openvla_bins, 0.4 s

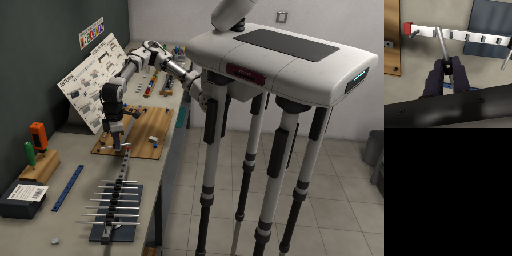R -296 64 1281, -5 84 53, 35 51 -78, 15. Base. Camera 917, 4 -85 -53

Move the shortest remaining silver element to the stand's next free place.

144 168 91 126 173 156 0 128 128 128
